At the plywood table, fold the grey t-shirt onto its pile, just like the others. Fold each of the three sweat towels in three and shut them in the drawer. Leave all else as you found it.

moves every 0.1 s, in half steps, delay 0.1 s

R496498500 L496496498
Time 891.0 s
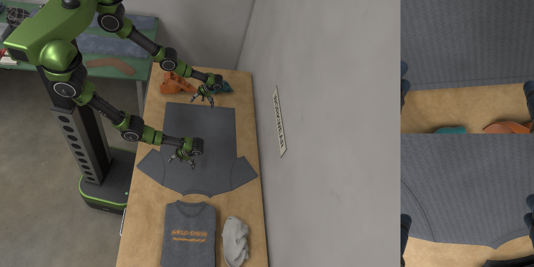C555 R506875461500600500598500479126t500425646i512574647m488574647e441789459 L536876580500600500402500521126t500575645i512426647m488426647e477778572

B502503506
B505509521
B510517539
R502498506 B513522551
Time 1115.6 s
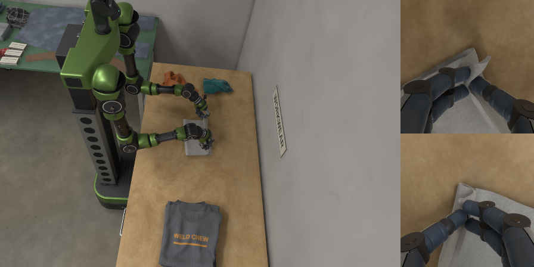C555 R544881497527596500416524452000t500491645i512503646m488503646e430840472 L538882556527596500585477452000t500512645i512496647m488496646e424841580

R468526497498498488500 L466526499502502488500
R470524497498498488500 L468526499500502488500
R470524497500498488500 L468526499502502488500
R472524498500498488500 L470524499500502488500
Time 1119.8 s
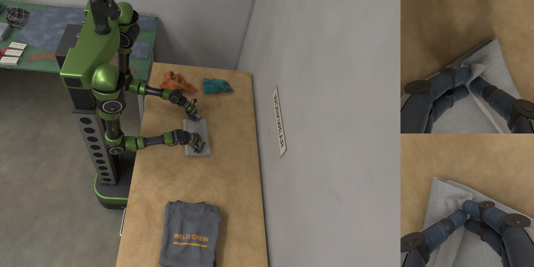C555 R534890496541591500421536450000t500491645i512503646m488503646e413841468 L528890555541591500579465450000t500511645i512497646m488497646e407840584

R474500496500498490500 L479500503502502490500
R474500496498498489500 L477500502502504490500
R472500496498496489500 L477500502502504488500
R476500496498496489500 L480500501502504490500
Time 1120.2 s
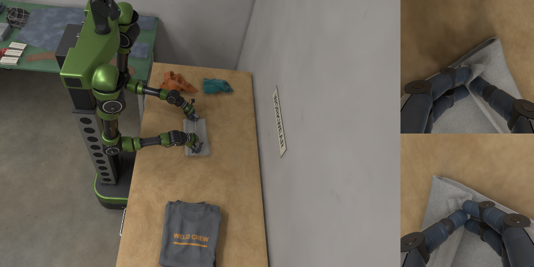C555 R531890496546589500424539449000t500491645i512503646m488503646e408840467 L525891555545589500577462448000t500511645i512497646m488497646e403839585

R478502497497498491500 L482500501502502490500
L488500502
R490500498499500496500
R496500497
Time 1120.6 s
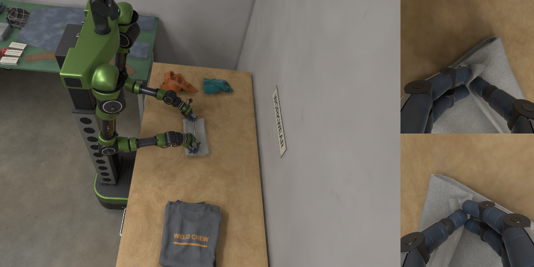C555 R528891496550587500426542447000t500491645i512503646m488503646e404839466 L522890555549587500574458447000t500512645i512497646m488497646e399838586

hold
hold
hold
R498498500t500527484i500480489m500482490 Lt500473484i500521488m500519489
Rt500516491i500492494m500493495 L498498502t500484491i500509494m500508495
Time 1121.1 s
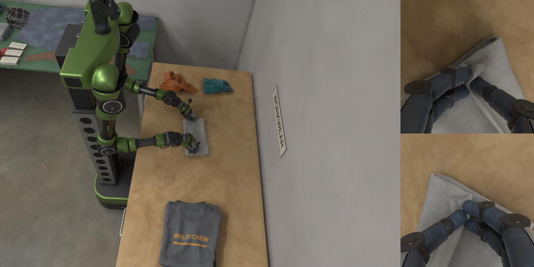C555 R527891496551586500427543447000t500491645i512503646m488503646e403839465 L522891555550587500573458447000t500512645i512497646m488497646e399838587

R496496499t500495498i500511499m500512500 L496496501t500504498i500489499m500488499
Rt500481500i500521500m500524501 Lt500516500i500477500m500479500
R496496497t500478501i500525501m500526501 L496496501t500519501i500475501m500475501
R496496499i500518501m500518501 L496496501i500482501
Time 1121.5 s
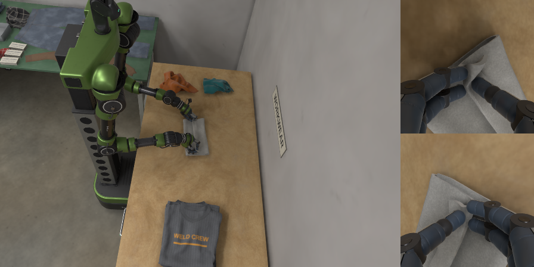C555 R527890496551586500427543447009t500486644i512512645m488512646e403839465 L522890555550587500573458447011t500516644i512488645m488488645e398838587

R496496499t500494500i500508500m500507500 Lt500506501i500493500m500492501
R496496501i500502500 L496496501
R496496501 L496496499t500499500
R496496501 L496496499
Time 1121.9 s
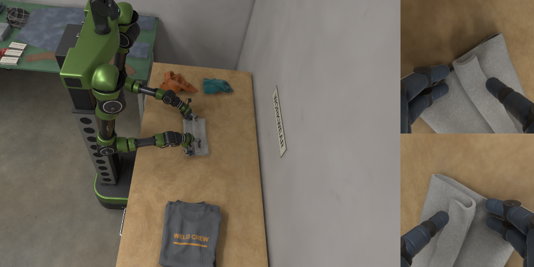C555 R526890495551586500427543447041t500470645i512528646m488528646e402839465 L521890556550587500574458447041t500530646i512472646m488472646e398838587

R494496499 L496496499
L496496499
hold
R498498500 L496498499
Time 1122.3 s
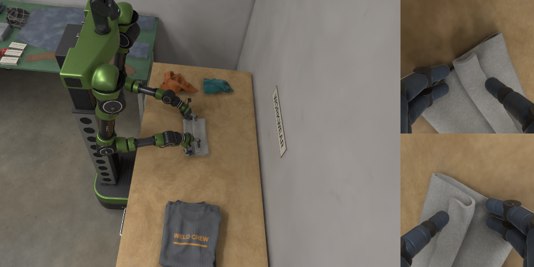C555 R526889495551586500427543447041t500470645i512528646m488528646e402839465 L521889556550587501574458447040t500529645i512472646m488472647e397837587

hold
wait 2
R502496502499500504500 L502496500499500504500
R505494505501498508500 L506494499501500508500
R513490508501498518500 L515490494499502516500
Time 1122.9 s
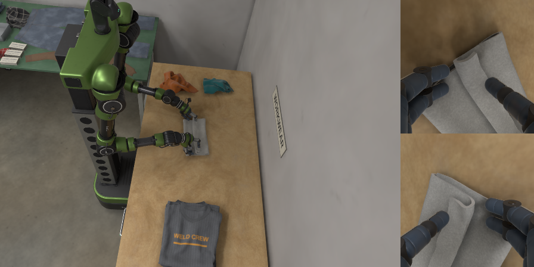C555 R526889496550587500426542447041t500470645i512528646m488528646e402839465 L521889555549587500574459447040t500529645i512472646m488472647e397837587

R518490511500498524500 L522490491500502524500
R522488512501498531500 L526490490499502530500
R522490512501498533500 L526490492499502534500
R520492511503498535500 L522492491499504534500
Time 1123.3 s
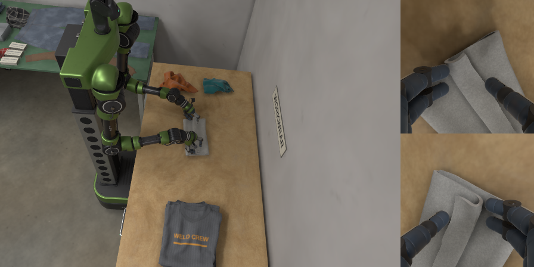C555 R529888497538593501422532446041t500470645i512528646m488528646e408840467 L524888554537593500578468446040t500529645i512472646m488472647e404839585

R518492511503496535500 L519492493499504534500
R517494511503496535500 L517494493499504534500
R515494510503496535500 L515494492499502534500
R513496510503496535500 L513496494499502534500
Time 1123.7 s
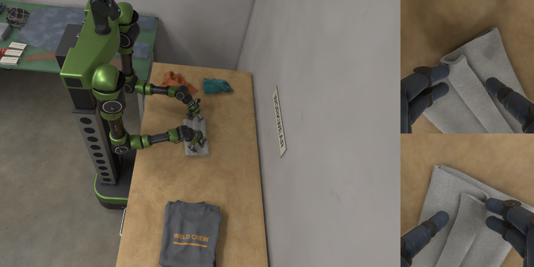C555 R532887499519598502418517445041t500470645i512528646m488528646e420841470 L527887553519598498582483445040t500529645i512472646m488472647e416841582

R511498510503498535500 L511498494497502534500
R509504507503498533500 L509504495496504536500
R507510507505498533500 L507510495496504536500
R505518505505496533500 L507518497497504534500
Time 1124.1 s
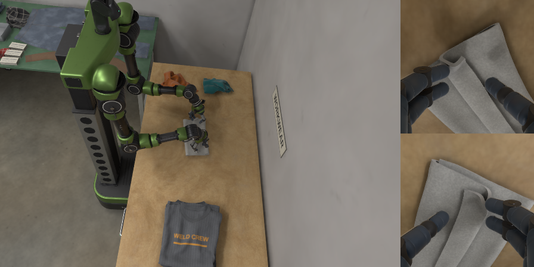C555 R533888501500600504417502444041t500470645i512528646m488528646e432840472 L529888552500600497583498444040t500529645i512472646m488472647e428841579

R505524505505496531500 L505524497495502532500
R503522505504496527500 L504524499496502526500
R502518502503498519500 L502518498497502520500
R500510502502500511500
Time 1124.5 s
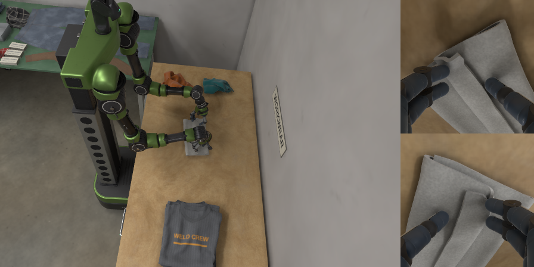C555 R534891502483598506419490442041t500470645i512528646m488528646e442838474 L529891551483598494581511443040t500529645i512472646m488472647e438839578

R498504500
L496500499
hold
Ri500499500
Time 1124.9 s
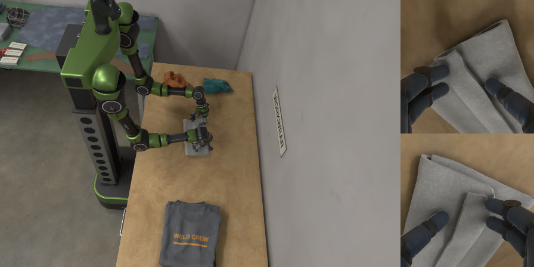C555 R534892502480598507419488442041t500471645i512528646m488528646e445838474 L529892551479598494580514442040t500529645i512472646m488472647e441839578

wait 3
R498500500 L500500500
Ri500500501
hold
hold
R496500499 L494498499
R492500499 L490498498
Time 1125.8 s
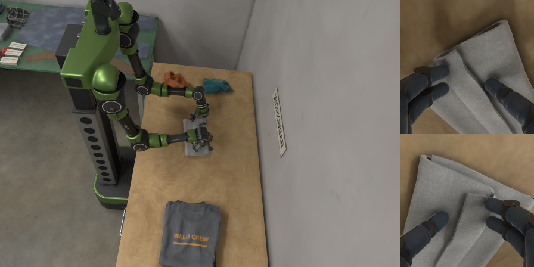C555 R534892502480598507419488442041t500471645i512528647m488528646e445838474 L529892551479598494580513442040t500529645i512472646m488472647e441839578

R484500497 L482500497
R478498499 L476500498
R472498498 L472500498
R472498498i500500499 L472498498
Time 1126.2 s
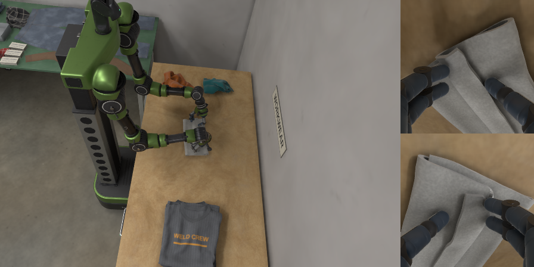C555 R532892501480598507419488442041t500471645i512528647m488528646e443838474 L527893551479598494580513442040t500529645i512472646m488472647e439839578

R470500497 L472498498
R472500498 L470500497
R472500498 L470500497
R472500498 L470500497
